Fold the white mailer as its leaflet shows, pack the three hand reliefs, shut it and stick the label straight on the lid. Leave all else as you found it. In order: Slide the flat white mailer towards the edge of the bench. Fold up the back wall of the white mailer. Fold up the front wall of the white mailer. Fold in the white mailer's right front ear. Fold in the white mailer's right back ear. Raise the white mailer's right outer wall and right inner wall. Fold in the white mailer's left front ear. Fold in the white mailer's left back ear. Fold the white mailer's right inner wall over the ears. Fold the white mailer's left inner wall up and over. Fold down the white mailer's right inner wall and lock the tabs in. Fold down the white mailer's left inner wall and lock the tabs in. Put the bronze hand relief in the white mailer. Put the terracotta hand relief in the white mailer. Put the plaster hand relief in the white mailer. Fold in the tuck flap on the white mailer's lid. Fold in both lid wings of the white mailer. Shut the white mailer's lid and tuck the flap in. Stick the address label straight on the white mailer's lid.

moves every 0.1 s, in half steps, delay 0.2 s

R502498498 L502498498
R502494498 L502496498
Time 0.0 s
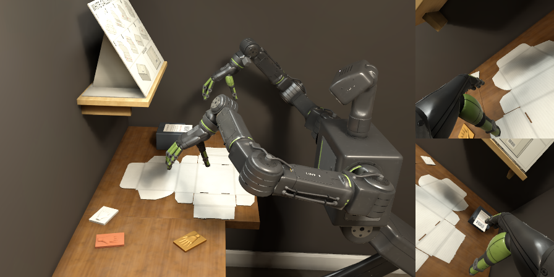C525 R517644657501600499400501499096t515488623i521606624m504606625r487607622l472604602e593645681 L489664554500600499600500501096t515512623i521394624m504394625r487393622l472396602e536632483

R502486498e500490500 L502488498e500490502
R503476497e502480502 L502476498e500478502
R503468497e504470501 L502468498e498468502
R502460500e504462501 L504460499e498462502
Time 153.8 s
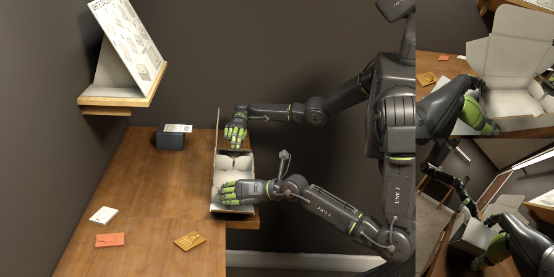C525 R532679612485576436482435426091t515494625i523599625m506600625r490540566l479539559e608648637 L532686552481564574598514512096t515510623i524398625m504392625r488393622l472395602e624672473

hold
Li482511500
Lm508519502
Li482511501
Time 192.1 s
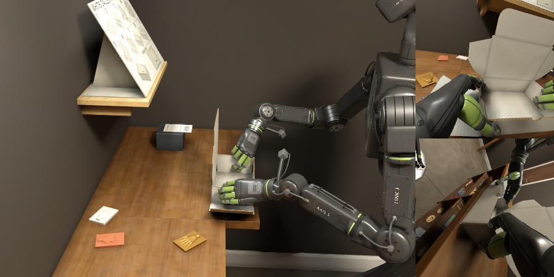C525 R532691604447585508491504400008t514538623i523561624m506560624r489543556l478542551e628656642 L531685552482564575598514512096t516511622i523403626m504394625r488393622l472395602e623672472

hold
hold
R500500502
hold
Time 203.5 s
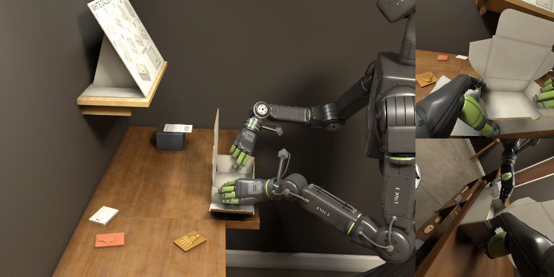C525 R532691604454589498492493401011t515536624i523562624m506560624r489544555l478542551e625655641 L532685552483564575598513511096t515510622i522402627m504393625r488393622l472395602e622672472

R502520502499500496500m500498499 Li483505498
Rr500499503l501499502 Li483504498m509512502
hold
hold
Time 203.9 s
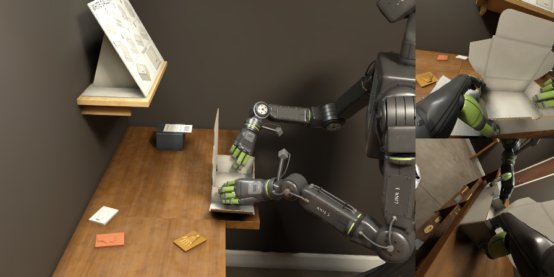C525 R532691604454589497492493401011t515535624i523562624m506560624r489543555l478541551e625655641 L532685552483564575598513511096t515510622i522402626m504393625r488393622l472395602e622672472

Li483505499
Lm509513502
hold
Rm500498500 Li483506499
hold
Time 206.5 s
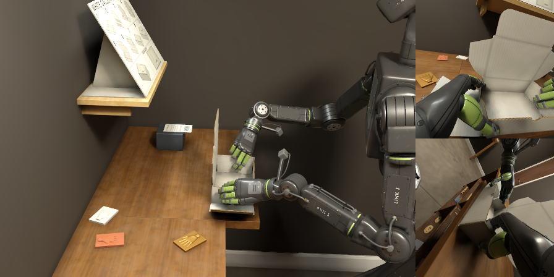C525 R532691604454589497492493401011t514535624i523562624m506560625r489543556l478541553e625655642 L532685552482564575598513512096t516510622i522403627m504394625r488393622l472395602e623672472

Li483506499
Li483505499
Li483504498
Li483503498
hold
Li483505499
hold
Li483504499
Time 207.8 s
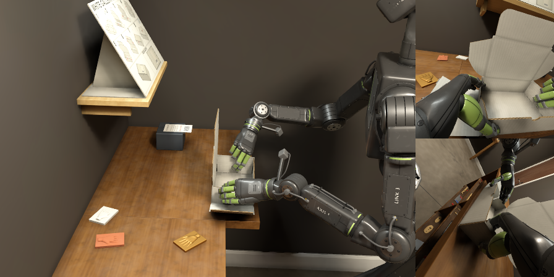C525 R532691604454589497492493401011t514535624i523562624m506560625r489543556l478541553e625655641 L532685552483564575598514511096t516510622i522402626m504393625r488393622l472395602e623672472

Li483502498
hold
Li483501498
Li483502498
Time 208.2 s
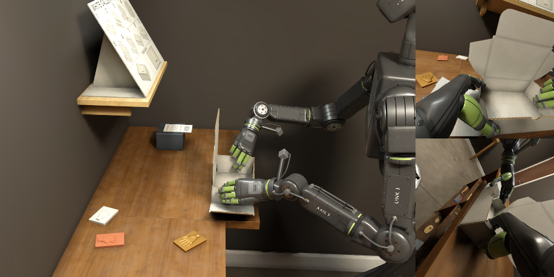C525 R532691604454589497492493401011t514535624i523562624m506560625r489543556l478541553e625655641 L532685552482564575598514512096t516510622i522402626m504393625r488393622l472395602e623672472

hold
Li483501497m508517502
Rt501504499 Li482500497
hold
hold
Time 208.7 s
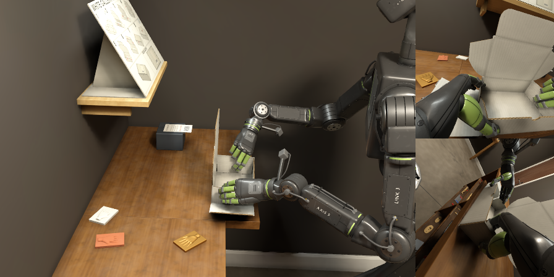C525 R532691604454589497492493401011t514535624i523562624m506560625r489543556l478541553e625655641 L532685552482564575598514512096t516510622i522402626m504393625r488393622l472395602e623672472

Li483501498m508518502
Li483502498
hold
hold
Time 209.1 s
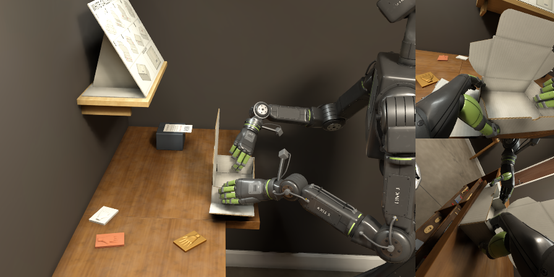C525 R532691604454589497492493401011t514535624i523562624m506560625r489543556l478541553e625655641 L532685552482564575598514512096t516510622i522402626m504393625r488393622l472395602e623672472

Li483503498
hold
Lm508519502
Li483504499
hold
Li483505499
Lm508519501
Li483504498
hold
Rt502507498i500498500m500496499r500499503
Rt502514496i499495499m500494497l501500500 Li483503498
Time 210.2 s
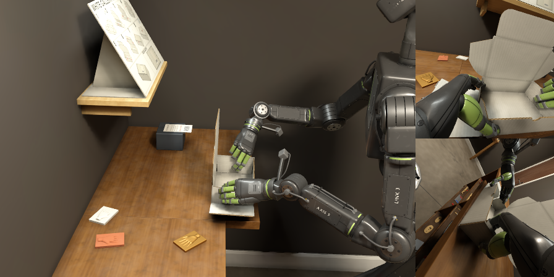C525 R532691604454589497492493401011t514535624i523562624m506560625r489543556l478541553e625655641 L532685552482564575598514512096t516510622i522403626m504393625r488393622l472395602e623672472

Rt503518494i499494498m500492496r500499501l501500499
hold
Rt503518493i500496499m499493497r500500499l500501498
Ri500498500m499494498
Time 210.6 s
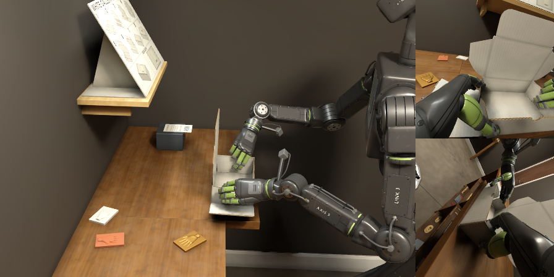C525 R532691604454589498492493401006t514537624i523558623m507557623r489543557l478541553e625655642 L532685552482564575598514512096t516510622i522403626m504393625r488393622l472395602e623672472

L504512501
L506512501i483504499
Rm500495498 L506510501
L506508501
Ri499498499 L506508501
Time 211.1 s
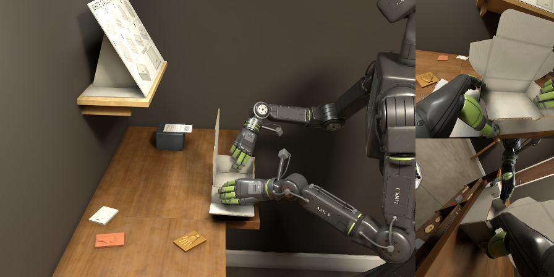C525 R532691604454589498492494401005t514537624i523557624m506557624r489544556l478542551e625655642 L532685552482564575598514512096t516510622i522403627m504394625r488393622l472395602e623672472

Ri499497499m499494497 Li484502498
Li484501497m509518501
hold
Ri500498499
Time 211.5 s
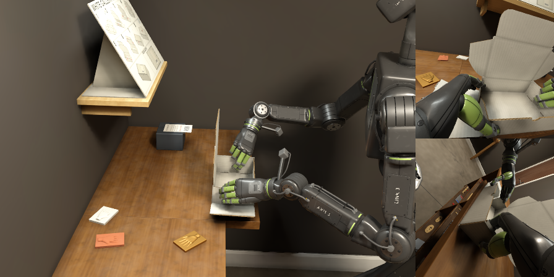C525 R532691604455589498492494401005t515537624i522557623m506557624r489544556l478542551e625655642 L532684552483564575598513512096t515510622i521403627m504394625r488393622l472395602e623672472

Li484502498
Li484503499
hold
hold
Li484501497
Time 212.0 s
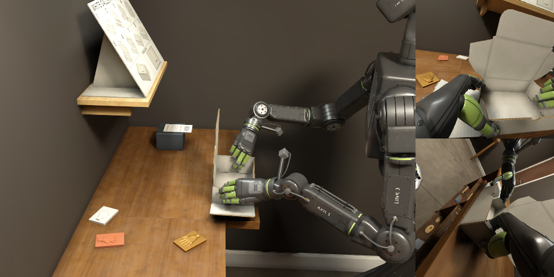C525 R532691604455589498492494401005t515537624i523557623m506557624r489544556l478542551e625655642 L532684552483564575598513512096t515510622i521403627m504394625r488393622l472395602e623672472

Li484500497
Li484501498
Li484502499
hold
Li483500497
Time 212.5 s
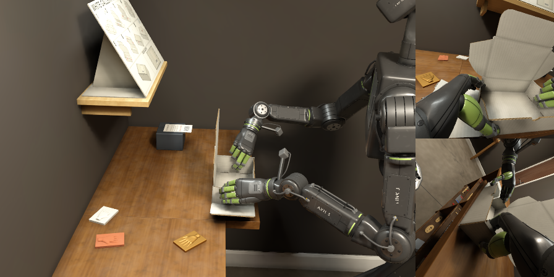C525 R532691604455589498492494401005t515537624i523557623m506557624r489544556l478542551e625655642 L532684552483564575598513512096t515510622i521403626m504394625r488393622l472395602e623672472

Li483499497
Li483498496
hold
Li483498497
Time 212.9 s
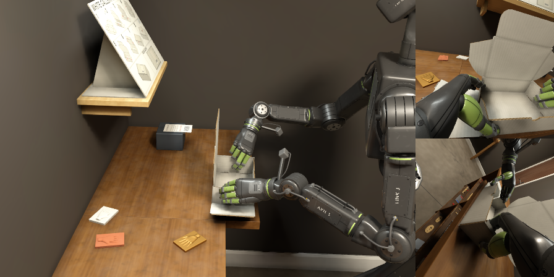C525 R532691604455589498492494401005t515537624i523557623m506557624r489544556l478542551e625655642 L532684552483564575598513512096t515510622i521403627m504394625r488393622l472395602e623672472

Li484499498m510519502
Li484500498
Li483498497
L505510503i483497496
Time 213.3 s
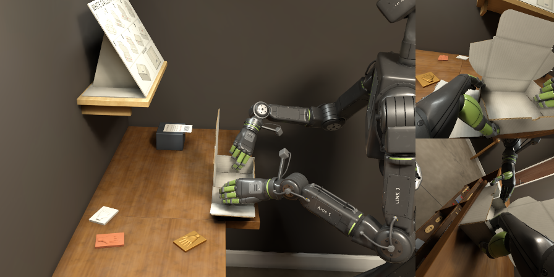C525 R532691604455589498492494401005t515537624i523557623m506557624r489544556l478542551e625655642 L532684552483564575598513512096t516510622i521403627m504393625r488393622l472395602e623672472

hold
Rt502518493
R502522500t501510497i500499500m500497499 Li483499498
R500526500t500501500i500499500m500499500r500500501
R502530500t500498500i500502500m500502500r500500501
R502532502 Li483497496
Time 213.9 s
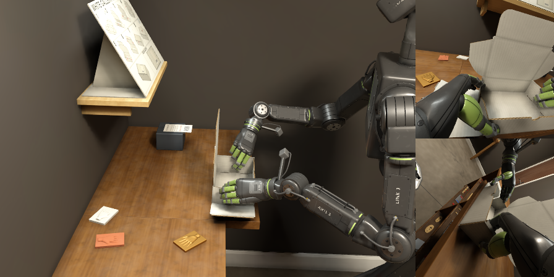C525 R532691604454589498492493401006t514536624i523557623m506557624r489544555l478542551e625655641 L532684552482564575598513512096t516509622i521402627m504393625r488393622l472395602e623672472

R502532502r500500501 Li483496495m510520501
R503532503i500499500 Li483495495
Ri500497500 Lm510521501
hold
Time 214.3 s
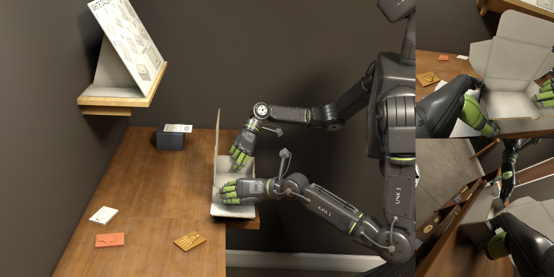C525 R532692604454589497492493401011t514533624i523559623m506559624r489544555l478542551e625656641 L532684552482564575598513512096t516509622i520403626m504393625r488393622l472395602e623672472

Rt500502499 Lt501499500i484496496m509521501
Li485496497
Rt501503499r500501502 Li485497497
Li485498498
Rr500501503 Li486498498
Rt500504499 Li486499498
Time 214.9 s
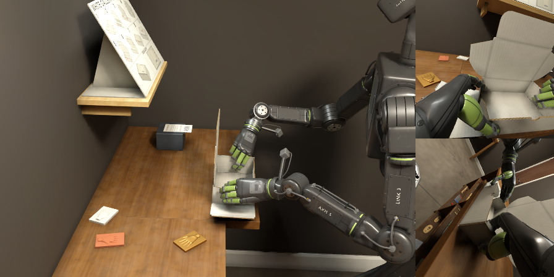C525 R532692604453588497492493401009t515534624i523556623m506559624r490544555l478542551e625656641 L532684552482564575598514512096t516509622i519404626m505394625r488393622l472395602e623672472

Lm508521502
Li487498498
Ri500499499
hold
Rt501504500i499498499r500500503
Li488497497
Li488496497
hold
Rt501504499 Li488497498
Rr499501504 Li489497498m507520502
Rt501504498
Ri500497499 Li489495497
hold
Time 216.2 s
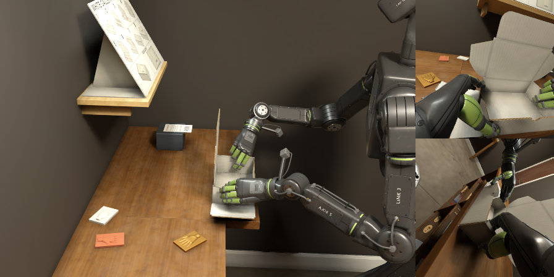C525 R532692604453588497492493401008t515535624i522557623m506559624r489544556l478542551e625656641 L532684552482564575598514512095t516510622i519404627m505394625r488393622l472395602e623672472

hold
Ri500497499r500501503 Li490495498
R500534500 Lt500499501m506520502
R496536499t500505499r501500503
R496536499 Li490492496
R496536499 Li490491495
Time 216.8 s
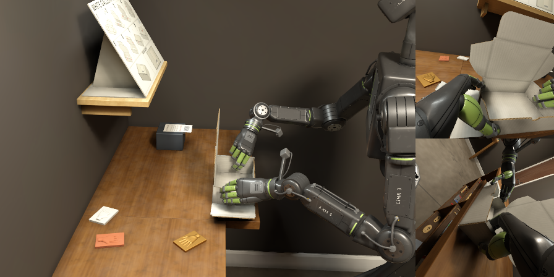C525 R532692604453588497492492401009t515534624i523556623m506559624r489544556l478542551e625656641 L533684552482564575598514512096t516510622i519404627m505394625r488393622l472395602e623672472

Ri500498500 Li491490495
R496536501 Li491493497
Li491494498m506520501
Rt500507498 Lt499499500
Li492495498m505520501
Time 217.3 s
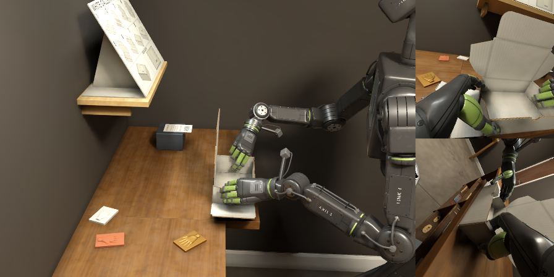C525 R531692604453588497492493401009t515534624i523555623m506559624r490544555l478542551e624656641 L533684552482564575598513512096t516509623i520403626m505393625r488393622l472395602e623672472

Rr500501504
Ri499499499 Li492496498
hold
Rt500508498 Li493496499
Ri500499500r499501504
hold
Ri500499500 Li493493497
Li493492496m504520501
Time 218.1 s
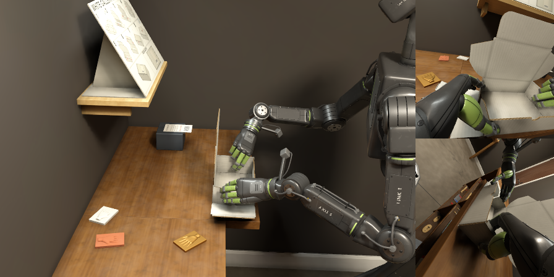C525 R531692604453588497492493401009t515534624i523556623m506559624r489544556l478542551e624656641 L533684552482564575598513512096t516509623i520404627m505394625r488393622l472395602e623672472

Rt500508498 Li494491496
Rt500509498
hold
Ri500500499 Lm504520501
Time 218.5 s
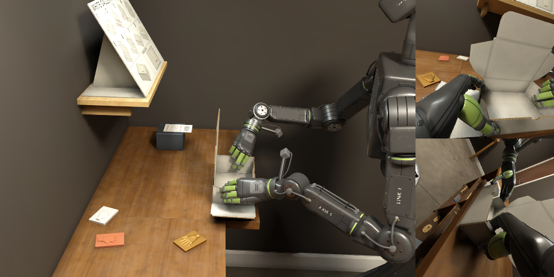C525 R531692604453588498492493401009t515534624i523556623m506559624r489544556l478542551e624656641 L533684552482564575598513512096t516509623i520403626m505393625r488393622l472395602e623672472

Rt499509497 Li494493498
Rr500501503
Li495494498
Ri500499500r501501503 Lm503520501
hold
Li495495498
Rt499509497i500499500 Li495495499
R498532498t500502500i501507503m500498502r500497512l501497509 Li495496499
R498522498t500500501r500496511
R498514498t500499501m500497501r500497510 L501512504i496496499
R498510498i500502500m500495500
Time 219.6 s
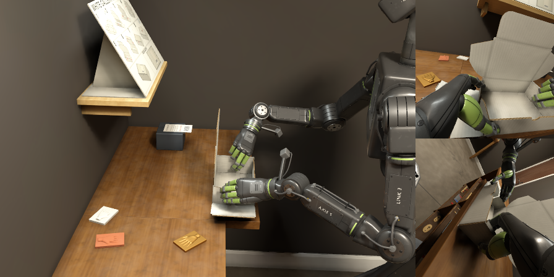C525 R531691604453588498492493401012t515533624i524561625m506557626r490541559l478539558e624656641 L532684552482564575598513512095t516510623i520404626m505395625r488393622l472395602e623672472

R500508498m500494500 L501510504m502518502
Rt500505499i500497499m500499499 L503508503t500498500i495495498m502517502
Rt501510497i500495499m500498497r500500501l501501498 L503506503499502494500m502516502
Rr500501499 L505506503i495494498m502515501
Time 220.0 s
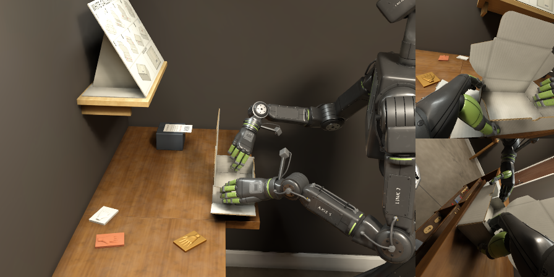C525 R531691604455589497492493401012t515532625i524562625m506555627r490540563l478539560e624655641 L532684552482564575598513512094t516510622i521405627m505396626r488393622l472395602e623672472

Rt501508498r500501498l501500497
Rr500501498l500500497 L507506503m502514501
Lm502513501
Rm500498500r500500499l500500498 L507506503
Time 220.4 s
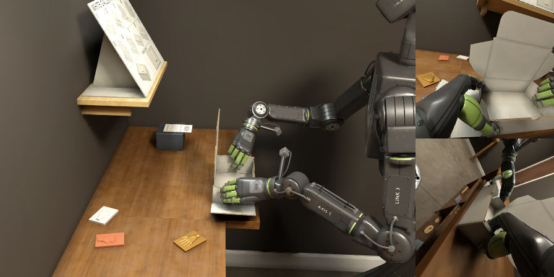C525 R531691604455589498492493401009t515533625i524558624m506555625r490542560l479539557e624655641 L533684552483564575599512512094t516509622i521404626m504396626r488393622l472395602e624672472

Rl500501498 L507506503m502512501
hold
Lm502512501
R500512500r500499499 Lm502511501
R500516498 L505508503i495497499
R498524498
R498528500 L505508503t500503501m502510502
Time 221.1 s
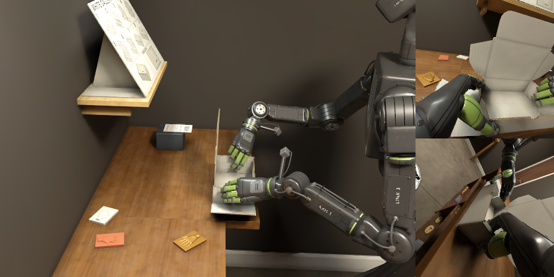C525 R531691604455589498492493401009t515533625i524558624m506555625r490542559l478541554e624655641 L533684552483564575599512512095t516508622i521402626m504396626r488393622l472395602e624672472

Rm500498499 Lt499504501i495498499
Lm502510501
Rt500509498 Lm502510501
Li496499499m502509501
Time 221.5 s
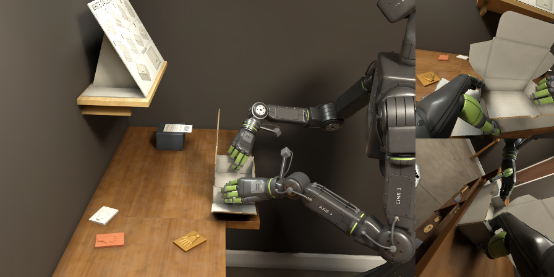C525 R530692603454589498492494401009t515532625i524558624m506554625r490543557l478541554e623655641 L534684552483564575599512512096t515512623i520402626m504395626r488393622l472395602e624672472

hold
hold
Li496500500m502508501
hold
Li496501500
Li496502500m502507501
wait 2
Li496502500m502506500
hold
Li496503500
Lm502505501
Li496503501
hold
Lm502505501
Li497502500m502504501
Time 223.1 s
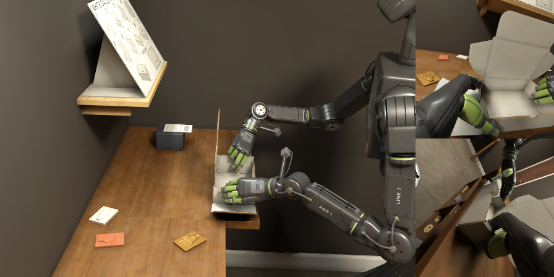C525 R530692603454589498492494401009t515532625i524558624m506554625r490543557l478541554e623655641 L534684552483564575599512512096t515512623i520404627m504395625r488393622l472395602e624672472

Li497501500
Li497500499
hold
Li497499500m502504501
Li497501501
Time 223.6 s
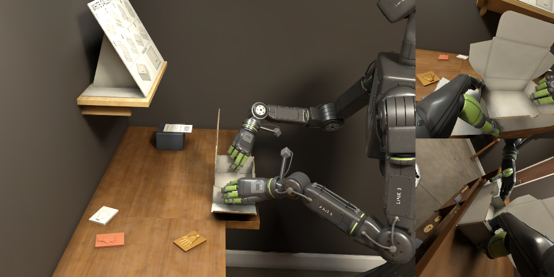C525 R530692603454589498492494401009t515532625i524558624m506554625r490543557l478541554e623655641 L534684552483564575599512512096t515512623i520404626m504395625r488393622l472395602e624672472

Li497501500m502504501
L498508502i497498499
Li497496498m501503500
Li497495498
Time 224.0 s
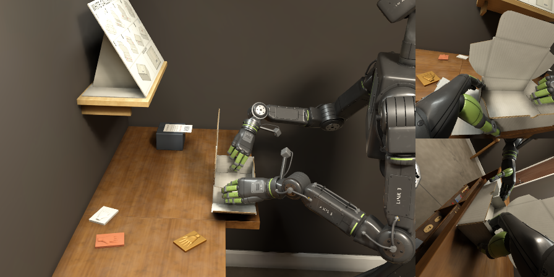C525 R530692603454589498492494401009t515532625i524558624m506554625r490543557l478541554e623655641 L534684552483564575599512512096t515512623i520404627m504394626r488393622l472395602e624672472

hold
Li497498500
Lm501504501
Li497498499
Li497495498
